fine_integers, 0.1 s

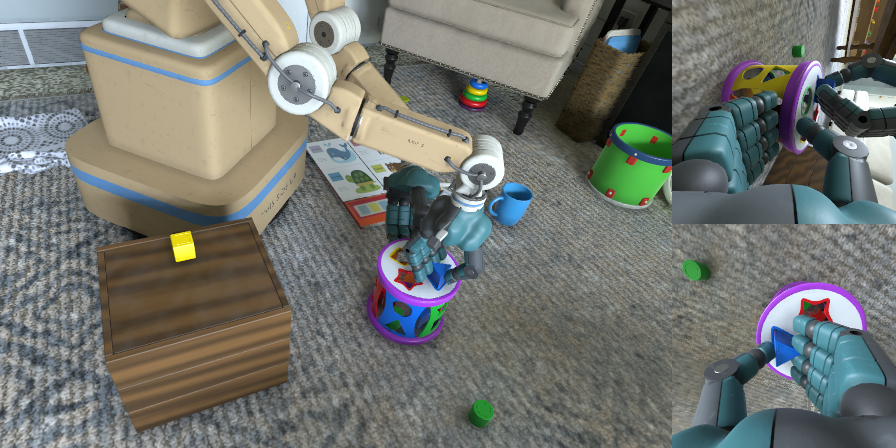R 719 -186 204, 1 0 -100, -95 31 0, 21, tips 0 -24 179, 43 23 183, 14 23 183, -14 23 183, -43 22 183. L 644 -83 159, 33 -80 -50, 19 -46 87, 25, tips 0 32 181, 43 -19 183, 14 -19 183, -14 -19 183, -43 -19 183. Camera 684 -884 882, -21 71 -67, 92 37 10
71941,-18638,20406,-18346,25407,6,2107,0,-2434,17911,4273,2252,18292,1425,2255,18293,-1424,2257,18294,-4273,2247,18290,64350,-8266,15886,20649,4024,2394,2545,0,3188,18059,4273,-1937,18326,1424,-1937,18326,-1424,-1937,18326,-4273,-1936,18326

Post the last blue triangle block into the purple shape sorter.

71923,-18609,20419,-18349,25408,15,649,0,-798,17375,4273,1511,18016,1424,1287,17998,-1424,1290,17998,-4273,1507,18015,64234,-8249,15606,20681,4052,2360,1071,0,2529,17908,4273,-1870,18276,1424,-1915,18283,-1424,-1913,18282,-4273,-1869,18276
